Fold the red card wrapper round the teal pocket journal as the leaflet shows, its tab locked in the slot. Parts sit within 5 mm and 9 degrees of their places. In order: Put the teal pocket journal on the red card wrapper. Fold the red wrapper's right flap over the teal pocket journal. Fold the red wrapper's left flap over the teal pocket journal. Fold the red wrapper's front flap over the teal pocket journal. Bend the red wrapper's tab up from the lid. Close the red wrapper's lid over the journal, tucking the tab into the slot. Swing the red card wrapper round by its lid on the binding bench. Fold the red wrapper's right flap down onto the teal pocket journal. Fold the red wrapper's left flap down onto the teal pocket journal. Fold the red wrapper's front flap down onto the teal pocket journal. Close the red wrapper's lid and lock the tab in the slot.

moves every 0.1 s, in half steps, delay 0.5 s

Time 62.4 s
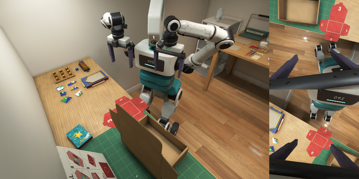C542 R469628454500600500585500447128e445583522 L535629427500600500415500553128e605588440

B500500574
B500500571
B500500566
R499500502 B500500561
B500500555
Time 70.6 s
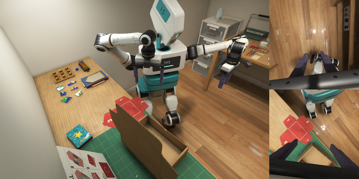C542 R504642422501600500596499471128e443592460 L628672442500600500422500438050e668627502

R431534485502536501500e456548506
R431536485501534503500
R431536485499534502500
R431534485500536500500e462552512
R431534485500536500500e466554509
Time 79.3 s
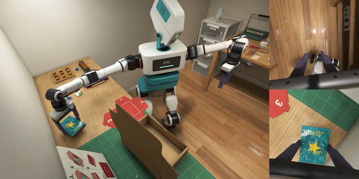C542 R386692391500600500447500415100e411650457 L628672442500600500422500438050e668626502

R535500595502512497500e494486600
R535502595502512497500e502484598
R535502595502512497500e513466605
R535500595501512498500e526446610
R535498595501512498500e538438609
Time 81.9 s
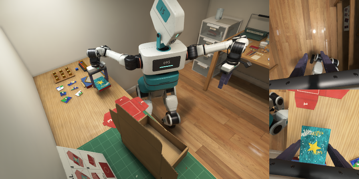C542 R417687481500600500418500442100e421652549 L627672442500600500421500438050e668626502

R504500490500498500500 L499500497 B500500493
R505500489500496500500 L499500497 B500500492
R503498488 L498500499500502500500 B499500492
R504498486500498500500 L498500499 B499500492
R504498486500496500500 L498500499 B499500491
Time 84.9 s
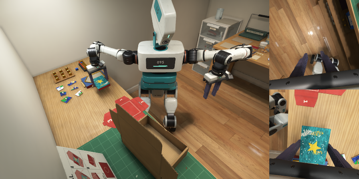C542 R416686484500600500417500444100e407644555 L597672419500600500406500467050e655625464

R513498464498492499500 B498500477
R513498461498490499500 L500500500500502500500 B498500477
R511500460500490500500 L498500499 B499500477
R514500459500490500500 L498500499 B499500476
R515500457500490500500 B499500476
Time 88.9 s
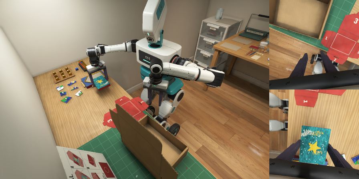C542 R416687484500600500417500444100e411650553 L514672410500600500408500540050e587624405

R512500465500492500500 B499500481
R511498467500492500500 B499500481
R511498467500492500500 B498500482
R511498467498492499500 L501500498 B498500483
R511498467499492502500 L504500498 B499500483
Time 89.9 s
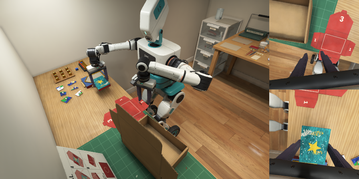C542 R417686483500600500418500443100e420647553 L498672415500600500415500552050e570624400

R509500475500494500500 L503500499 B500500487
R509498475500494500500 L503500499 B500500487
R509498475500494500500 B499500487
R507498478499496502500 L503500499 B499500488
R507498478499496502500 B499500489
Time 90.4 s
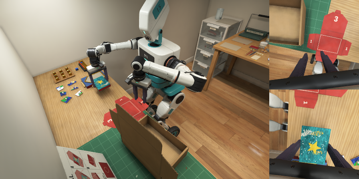C542 R417687483500600500418500443100e424646552 L492672418500600500418500557050e563624399

R507500478498494499500 L503500499 B499500490
R508500479500494500500 L503500499500498500500 B499500490
R506498483500496500500 L503500499 B500500491
R506498483500496500500 L501500498 B500500492
R505500484 L502500497 B500500492
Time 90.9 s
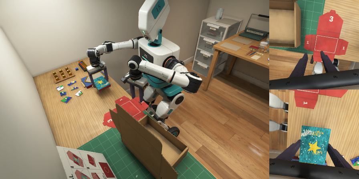C542 R417686482499600500418500443100e428645552 L488672420500600500420500561050e557625398

R507500485500496500500 B499500493
R504498486 L503500499 B499500494
R504498486500498500500 B500500494
R505498489499498502500 L503500499 B500500494
R503500492499498502500 L501500498500498500500 B500500496
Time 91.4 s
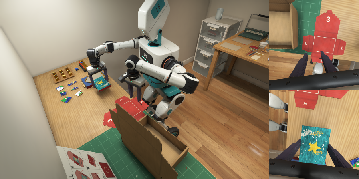C542 R417687481500600500418500442100e431644551 L485672422500600500422500563050e553625397

R504498490500498500500 L503500499 B500500497
R504498490 L504500498 B500500497
R504498493500498500500
R502498497 B499500498
R500500496500498500500 L503500499
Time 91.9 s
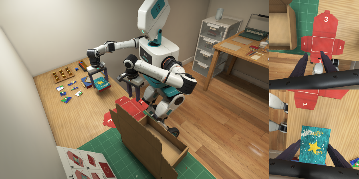C542 R417687481499600500418499442100e433643550 L483672423500600500423500564050e550625397

R500500496
R502498497 L503500499500498500500
hold
hold
hold
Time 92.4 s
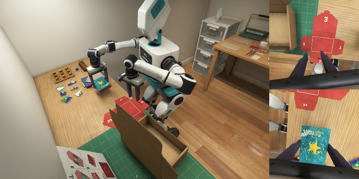C542 R418687480500600500419500442100e434643549 L483672423500600500424500564050e550626397

L494524501
L490552505
L487572506
L484582507500502500500
L484586507
L484582507e489520495
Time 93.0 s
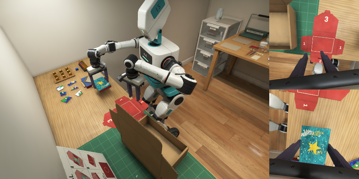C542 R418687479500600500419500441100e435643549 L483672423500600500423500564050e550626396

L487572506e492512497
L492560505
L496546502
L498534499
L500520500
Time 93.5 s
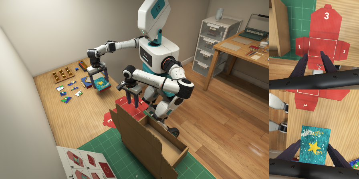C542 R418687479500600500419500441100e435643549 L479694425501600500424501564050e547633395

hold
hold
L502506501500502500500
L499506502
L487506518
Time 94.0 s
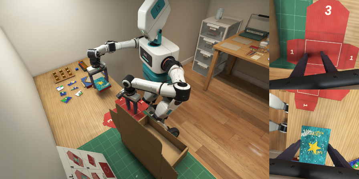C542 R418687479500600500419500441100e435643549 L478707426501600500424501564050e545635394

L472506534
L459508547
L454506551
L454506554e432482521
L452508555e432482526
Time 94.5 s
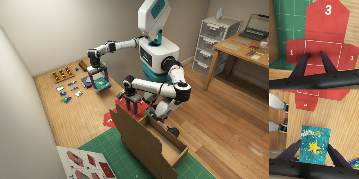C542 R418686479500600500419500441100e435643549 L477707426500600500424500565049e546636394

L453508556e433488529
L454508554e437492529
L458508549
L465508542
L478508524
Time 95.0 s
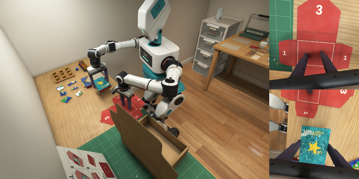C542 R418686479500600500419500441100e435643549 L466707439500600500424500565049e530632398

L493502507
L501480498
L506456490500500500490
L523452463
R504498498 L543464435500500500479
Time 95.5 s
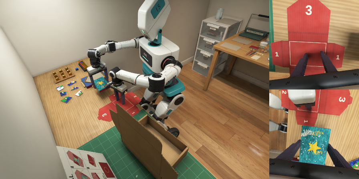C542 R418687479500600500419500441100e435643549 L455707451500600500424500565049e515629406

R522504483e505490492 L553474420e582502464
R543508468e511478483 L556480417500500500469e586506469
R558510456e518470478 L556482417
R566512451e521482466 L555482416499500497490
R569514449e525498457 L555482419
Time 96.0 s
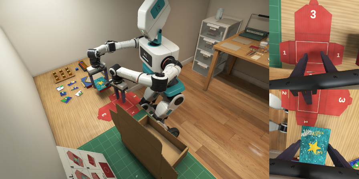C542 R418686479500600500419500441100e435643549 L458699446500600500424500565050e518627404

R569514449 L554482421498500499493
R569514449 L549482425
R567514450500502500500 L542486437
R559512454 L525492464
R549510462 L507498488
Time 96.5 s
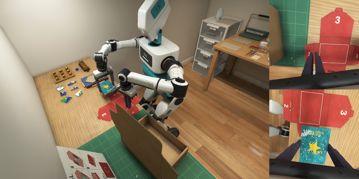C542 R434690467499600500419500441100e440638541 L475693421500600501424500565007e546632395

R527506479
R509502494
R500498500498500499500
hold
R499498502 L499500502
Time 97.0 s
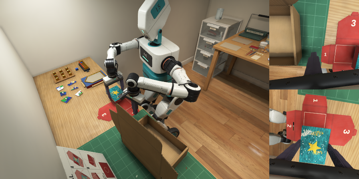C542 R450693455500600501418500442100e447639530 L484690408500600500424499565000e557636394

R500500504 L498500503 B501500503
R500500507500502500500 L497500505500502500500 B502500508
R501500510 L496500507 B503500513
R500498512500502500500 L496500510500502500500 B504500516
R499498513500504500500 L494500510500504500500 B505500517
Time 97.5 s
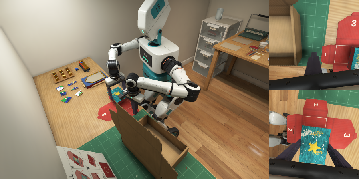C542 R452694454500600500419500442100e449639528 L484690408500600500424500565000e556636394

R497498517501504498500 L490500513500504500500 B505500516
R494500517501504498500 L486500510500504500500 B504500513
R492500516500504500500 L485498509500504500500 B502500509
R492498514500504500500 L485498509502504501500
R491498511500504500500 L486500508500504500500
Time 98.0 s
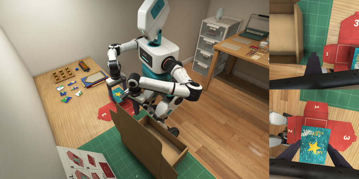C542 R454694452500600500420500440100e446640526 L486690407500600500423500563000e559635394

R492500509500504500500 L487500506500504500500
R494500506 L491500504
R498498503
hold
L500500500
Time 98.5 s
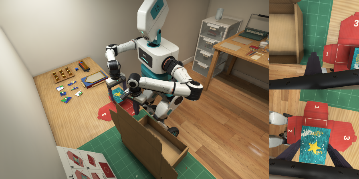C542 R453694453500600500420500440100e441640525 L486690407500600500423500564000e559634394

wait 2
R514516485 L502504501508498510500
R525534471500498500500 L503506502516494519500
R531542465 L504508500518494523500
R529540469 L503506502517494522500
R517534480 L502504501510496514500
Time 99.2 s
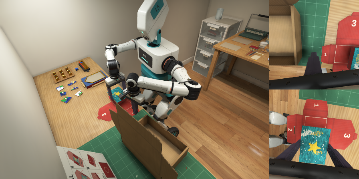C542 R452694454500600500419500442100e440640527 L484690408500600500424500565000e557633394

R507524493
R501512498 L499500502
R500504500500498500516
hold
hold
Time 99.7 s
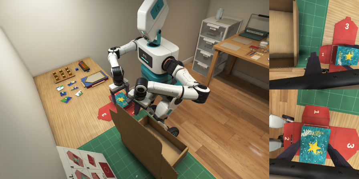C542 R459704446500600500419500441100e446645520 L485692408482597514423478559000e570641394

hold
hold
hold
R500472500
R495448504500502500473
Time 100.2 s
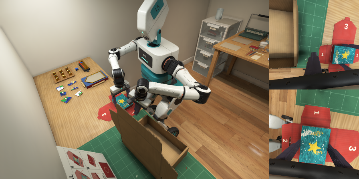C542 R459706446500600500420500440111e446646520 L485692408482597514423478559000e570641394

R478448528500510500500 L500506504494500494500
R456466555500518500460 L499514509491500487500
R441484572500522500460 L499516513489500484500
R438500577501524498460 L499516513486500484500
R440508578501524498460 L499522513488500485500
R440510578500524500460 L498530515490500486500
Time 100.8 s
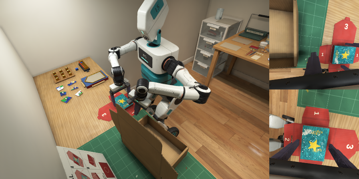C542 R459700446500600500420500441116e446642520 L485692408482597514423478559000e570641394

R443516573502524501466 L494536513494500491500
R450526561503520499500 L494538510498500496500
R471540536503512499500 L496534507
R490548513 L496528507e496500500
R499540502 L498522503
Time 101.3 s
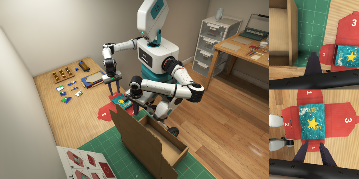C542 R442696467500600499408500460024e429642543 L484697412497600502421496561000e558637394

R500524500 L497518501
R500510500 L500510500
hold
hold
R502502497 L501502503
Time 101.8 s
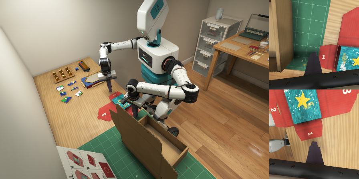C542 R434705478500600500404500472000e425647552 L483706414500600500421500561000e555637393

R506502494 L499502506
R509500489 L494502510
R510500487 L494502510
L496502507
L497500505
R503492495 L497492505
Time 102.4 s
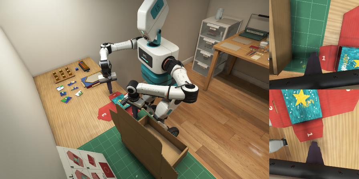C542 R434707478500600500404500472000e425648552 L483707415500600500421500561000e555638393

R503484495497498498500 L497484505
R507476493490498496500 L494474506505500508500
R508472491484500495500 L492470509510500514500
R510468487481500493500 L490470513513500517500
R512468484481500493500 L487470513512500515500
